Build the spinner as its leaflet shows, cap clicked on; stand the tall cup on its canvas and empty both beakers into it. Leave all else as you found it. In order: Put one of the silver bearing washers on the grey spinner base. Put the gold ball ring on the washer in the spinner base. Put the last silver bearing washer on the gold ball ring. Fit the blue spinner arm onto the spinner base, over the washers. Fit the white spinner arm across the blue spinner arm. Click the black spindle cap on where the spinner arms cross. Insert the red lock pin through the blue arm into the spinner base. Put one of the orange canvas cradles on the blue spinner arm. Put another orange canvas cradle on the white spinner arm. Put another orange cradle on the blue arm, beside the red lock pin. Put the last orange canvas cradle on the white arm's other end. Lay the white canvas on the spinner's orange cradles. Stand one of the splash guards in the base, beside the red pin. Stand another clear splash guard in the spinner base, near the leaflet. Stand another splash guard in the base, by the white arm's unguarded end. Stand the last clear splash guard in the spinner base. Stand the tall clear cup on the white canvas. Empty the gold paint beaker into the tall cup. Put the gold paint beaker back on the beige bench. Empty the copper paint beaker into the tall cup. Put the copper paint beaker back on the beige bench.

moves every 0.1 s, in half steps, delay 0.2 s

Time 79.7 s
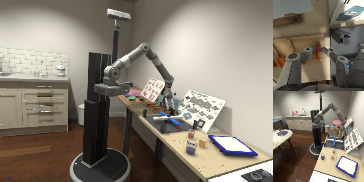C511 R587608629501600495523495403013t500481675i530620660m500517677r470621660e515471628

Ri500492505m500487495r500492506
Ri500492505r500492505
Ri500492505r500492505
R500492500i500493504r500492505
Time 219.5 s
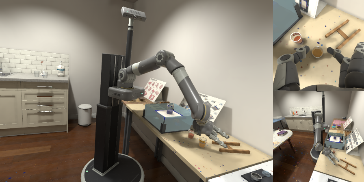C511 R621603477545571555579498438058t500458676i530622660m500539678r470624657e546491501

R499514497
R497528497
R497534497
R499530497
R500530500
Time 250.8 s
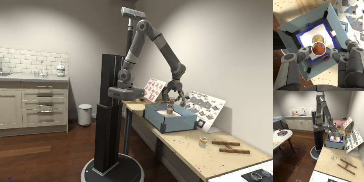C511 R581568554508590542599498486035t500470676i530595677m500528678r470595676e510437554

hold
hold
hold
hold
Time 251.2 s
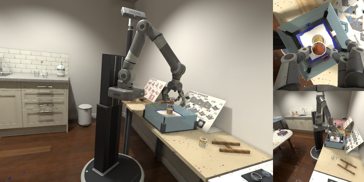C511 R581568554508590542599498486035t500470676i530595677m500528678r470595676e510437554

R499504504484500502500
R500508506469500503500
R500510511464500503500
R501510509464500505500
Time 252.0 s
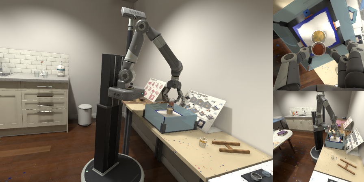C511 R581571556504600506599497487035t500470676i530594677m500528678r470595676e506436562

R503504508465500506500
R503504508465498506500
R501504507464498505500
R501504509464500505500
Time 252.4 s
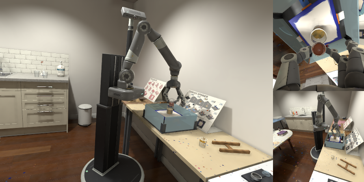C511 R582572557500598480599497488035t500470676i530594677m500528678r470595676e510437566

R501504509464500505500
R503502510464498505500
R501502509464498505500
R501502509464500505500
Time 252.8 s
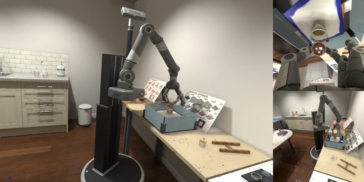C511 R582573558497589455599497489035t500470676i530595677m500528678r470595676e518439572

R503502510464500503500
R500502511464500505500
R500502511464500505500
R502502512464500505500
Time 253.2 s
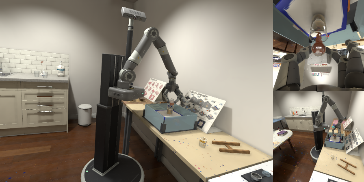C511 R582573560495574433599497489035t500470676i530595677m500528678r470595676e528445581

R502502512464498505500
R501502513465498506500e538546567
R499502513465500506500
R500502511464500505500
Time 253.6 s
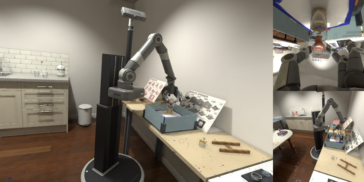C511 R582573562493554416600498490035t500470676i530595677m500528678r470595676e537454594

R500504511466500504500
R500504511469500503500
R500502506480500503500
hold
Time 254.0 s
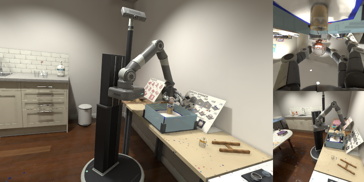C511 R583573564492532405600498490035t500470676i530594677m500528678r470595676e543466607

hold
R499500497
hold
hold
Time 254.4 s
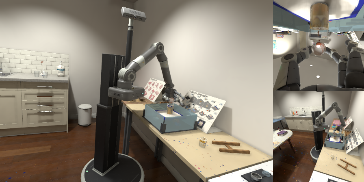C511 R583573564492528404600498491035t500470676i530595677m500528678r470595676e544467609

hold
hold
hold
hold
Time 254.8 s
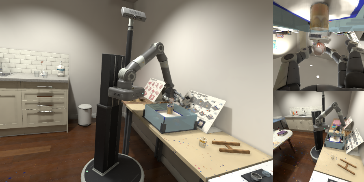C511 R583573564492528404600498491035t500470676i530595677m500528678r470595676e544467609

hold
hold
hold
hold
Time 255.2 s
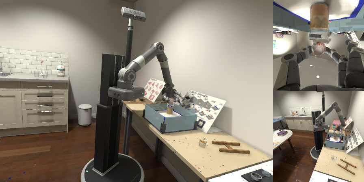C511 R583573564492528405600498491035t500470676i530595677m500528678r470595676e544467609

hold
hold
hold
hold
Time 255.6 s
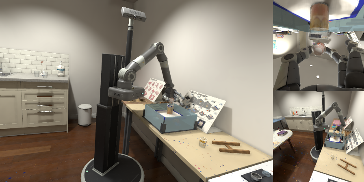C511 R583573564492528405600498491035t500470676i530595677m500528678r470595676e544467609

hold
hold
hold
hold
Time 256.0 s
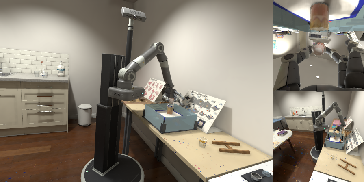C511 R583573564492528405600498491035t500470676i530595677m500528678r470595676e544467609

hold
hold
hold
hold
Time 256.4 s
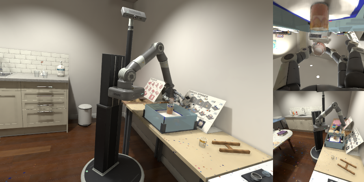C511 R583573564492528405600498491035t500470676i530595677m500528678r470595676e544467609

hold
hold
hold
hold
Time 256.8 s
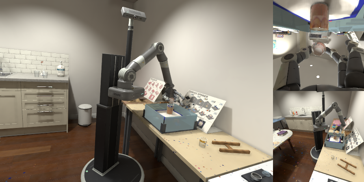C511 R583573564492528405600498491035t500470676i530595677m500528678r470595676e544467609

hold
hold
hold
hold
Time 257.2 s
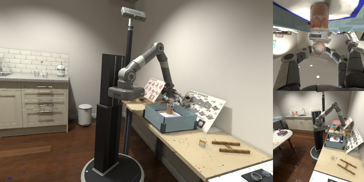C511 R583573564492528405600498491035t500470676i530595677m500528678r470595676e544467609

hold
hold
hold
R499498491522500498500
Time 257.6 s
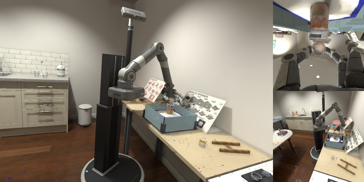C511 R583573564492528405600498491035t500470676i530595677m500528678r470595676e544467609

R498496484545500494500
R494494476557500493500
R496496479561500492500
R499496482563500493500
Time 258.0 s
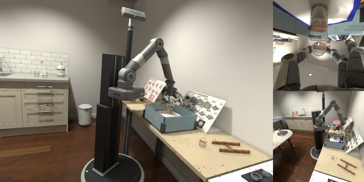C511 R582573562493553416600498491035t500470676i530594677m500528678r470595676e537455595

R497494481561502492500
R495494481561502492500
R498494484563500493500
R499494487561500492500
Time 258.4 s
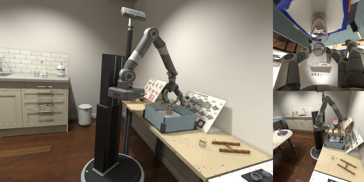C511 R582573559497585448599497489035t500470676i530594677m500528678r470595676e521441575

R498492484557502493500
R500492485554502494500
R501492486552500493500
R506496481550500494500
